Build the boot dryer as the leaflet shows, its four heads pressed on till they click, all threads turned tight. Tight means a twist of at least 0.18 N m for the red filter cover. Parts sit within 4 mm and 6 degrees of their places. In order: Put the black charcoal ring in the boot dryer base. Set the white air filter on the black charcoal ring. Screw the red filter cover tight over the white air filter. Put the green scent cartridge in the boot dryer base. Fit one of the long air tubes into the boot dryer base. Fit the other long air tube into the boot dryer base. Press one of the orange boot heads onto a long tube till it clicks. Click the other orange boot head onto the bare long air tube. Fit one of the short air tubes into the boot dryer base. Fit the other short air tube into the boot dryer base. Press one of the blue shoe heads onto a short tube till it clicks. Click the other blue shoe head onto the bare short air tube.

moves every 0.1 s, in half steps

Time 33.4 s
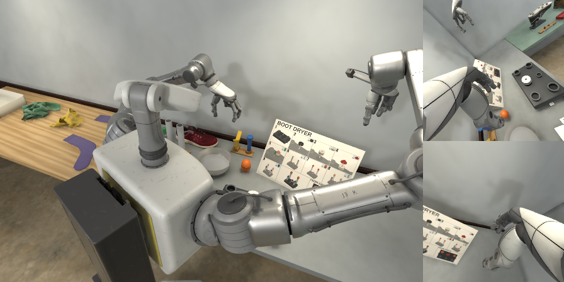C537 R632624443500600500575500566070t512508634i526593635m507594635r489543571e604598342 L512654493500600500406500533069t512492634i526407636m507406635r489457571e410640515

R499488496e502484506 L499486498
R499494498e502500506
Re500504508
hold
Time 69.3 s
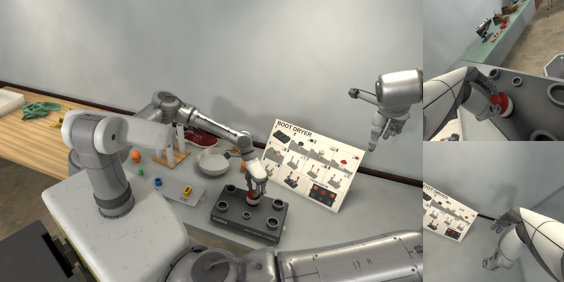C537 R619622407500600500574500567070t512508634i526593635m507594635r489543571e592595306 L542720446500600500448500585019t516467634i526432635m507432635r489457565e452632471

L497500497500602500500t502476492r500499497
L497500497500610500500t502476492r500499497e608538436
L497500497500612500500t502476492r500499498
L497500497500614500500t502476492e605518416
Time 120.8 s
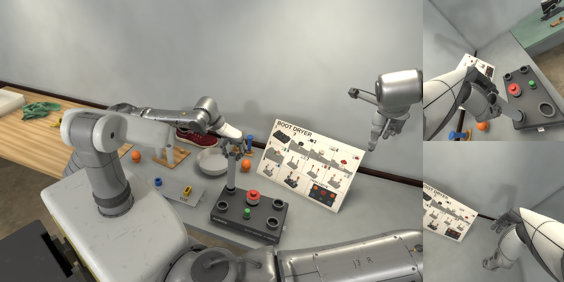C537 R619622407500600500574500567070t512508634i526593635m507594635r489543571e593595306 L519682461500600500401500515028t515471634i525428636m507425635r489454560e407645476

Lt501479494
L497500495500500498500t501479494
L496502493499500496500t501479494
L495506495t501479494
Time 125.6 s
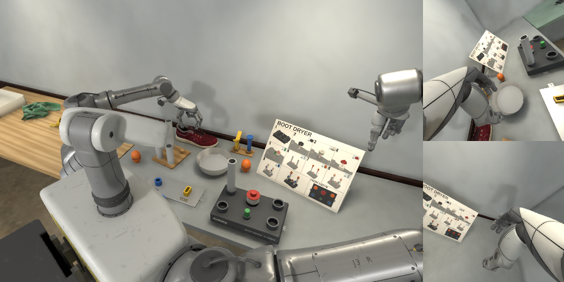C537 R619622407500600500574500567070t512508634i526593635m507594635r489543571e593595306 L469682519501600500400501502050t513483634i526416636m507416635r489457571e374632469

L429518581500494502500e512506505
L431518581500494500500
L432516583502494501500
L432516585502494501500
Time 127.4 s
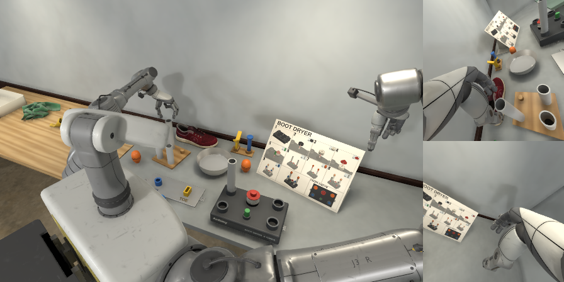C537 R619622407500600500574500567070t512508634i526593635m507594635r489543571e593595306 L437693558500600500400500494050t513483634i526416636m507416635r489457571e394638475

L504496491
hold
hold
L499512496
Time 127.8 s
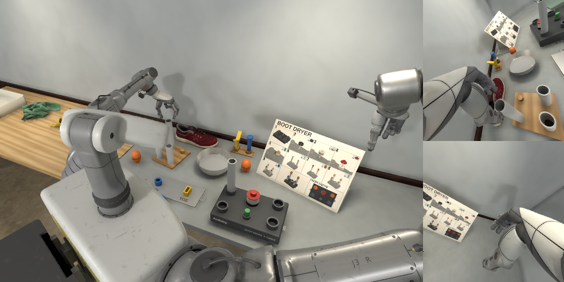C537 R619622407500600500574500567070t512508634i526593635m507594635r489543571e593595306 L438693558500600500400500494050t513483634i526416636m507416635r489457571e393638475

L499530496t500498500i500502500m500502500
L501538496t501495500i500505500m500505500
L501536496i500505500m500505500
L499528496t500497500i500502500m500501500e525510502
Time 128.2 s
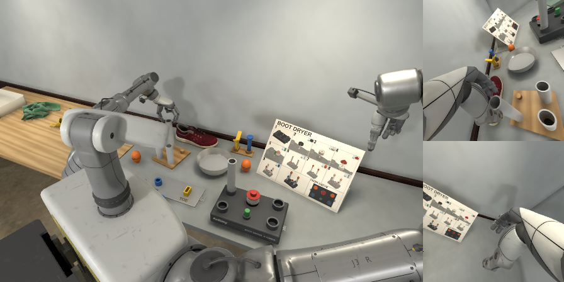C537 R619622407500600500574500567070t512508634i526593635m507594635r489543571e593595306 L438701558500600500400500494042t514479634i526420636m507420635r489457571e396641475

L500520494t501490499i499505499m500504499r500499498e522504505
L500508494t500499500i500501500m500501500r500499500
Lt500494499i500504499m500504499r500500499
Lt499504500i500498500m500499500r500500501
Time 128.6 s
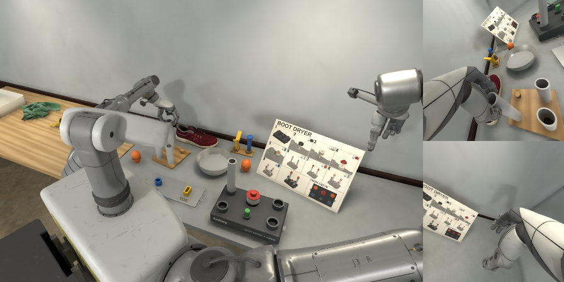C537 R619622407500600500574500567070t512508634i526593635m507594635r489543571e593595306 L438704558500600500400500494035t515474634i525423635m507422635r489456571e397642475

Lt500501500i500501500m500501500
Lt500498501i500504501m500504501r500500501
Lt501493501i500509501m500508501
Lt502490500i500511500m500510500
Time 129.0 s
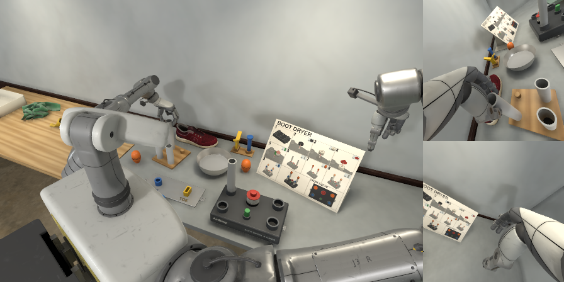C537 R619622407500600500574500567070t512508634i526593635m507594635r489543571e593595306 L438704558500600500400500494031t515474634i525427636m507425636r489456571e397642475

Lt500501500i500506500m500500499
Lt501490497i499504498m500504497r500500499
Lt502480494i499507497m499507496r500500497
Lt503476493i499509497m499509497
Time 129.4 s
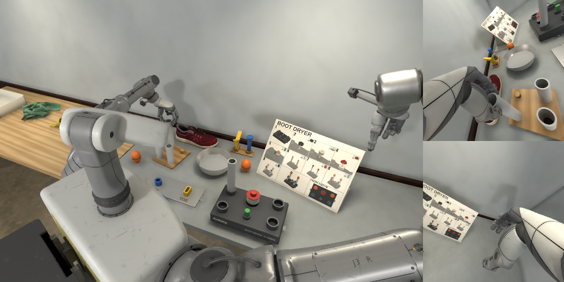C537 R619622407500600500574500567070t512508634i526593635m507594635r489543571e593595306 L438704558500600500400500494028t515473634i526429636m507427635r489456570e397642475

Lt502482496i499508498m500508498r500500497
Lt501483496r500500497
Lt501483496i498509497r500500497
Lt501483496r500500497
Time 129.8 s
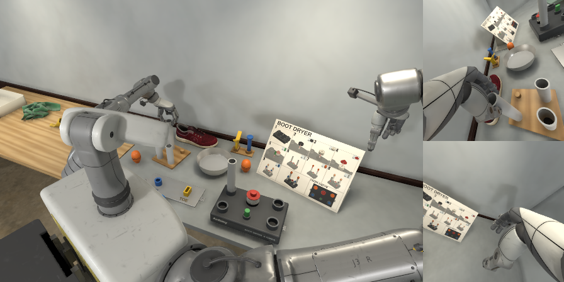C537 R619622407500600500574500567070t512508634i526593635m507594635r489543571e593595306 L438704558500600500400500494028t515472634i526429636m507426635r489456566e397642475

Lt501483495r500499497
L499494494t501483496r500499497
L499478494t502483496r500499497
L500458494t501483496r500499497
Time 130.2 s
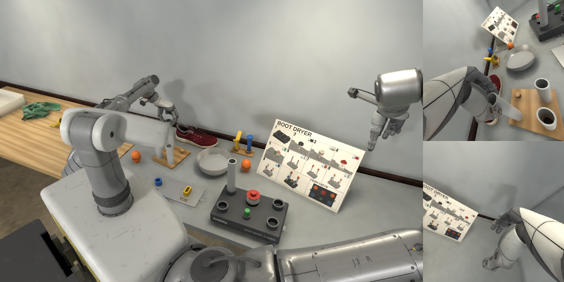C537 R619622407500600500574500567070t512508634i526593635m507594635r489543571e593595306 L438703558500600500400500494028t515472634i526429635m507427635r489455563e396641475

L502442493t502483496
L507434488t502481495m499509497r500499499
L516432480t502479494i499510497m499510497r500499499
L527434469t502477493i498511497m499511496
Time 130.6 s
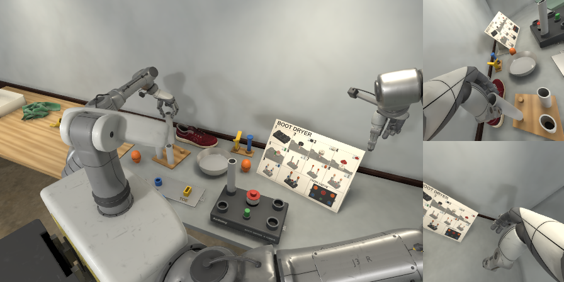C537 R619622407500600500574500567070t512508634i526593635m507594635r489543571e593595306 L440690556500600500400500494028t515472634i526429635m506427635r489454560e390636474

L542438454t502476493i498512497m500511496
L555440441t502476493e468474494
L566446432t502476493e471474491
L571452429t502476493e482478494
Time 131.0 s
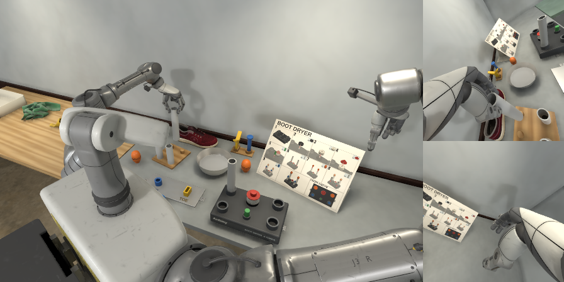C537 R619622407500600500574500567070t512508634i526593635m507594635r489543571e593595306 L451677545500600501400500494027t515472634i526429636m507427635r489454560e381630471

L574460426t502476493
L576466425t502476493
L578470425t502476493
L578474425t502476493
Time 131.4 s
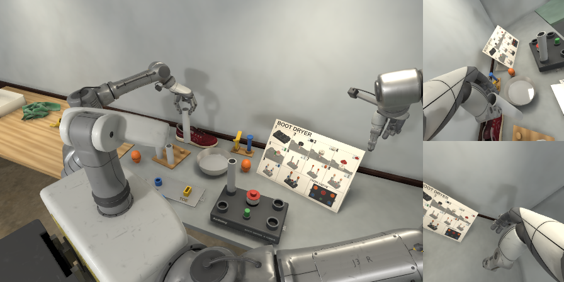C537 R619622407500600500574500567070t512508634i526593635m507594635r489543571e593595306 L468670530500600500400500494027t515472634i526429636m507427635r489454560e379627471

L580478424t502476493
L580480425t502476493
L581486426t502476493
L581488426t502476493e545504516
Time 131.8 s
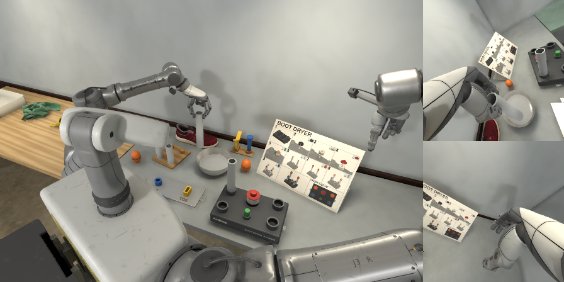C537 R619622407500600500574500567070t512508634i526593635m507594635r489543571e593595306 L485666514500600500400500494027t515472634i526429636m507427635r489454560e384628473

L583492426t502476493
L581492426t502476493
L581496426t502476493
L580500425500500500500t502476493
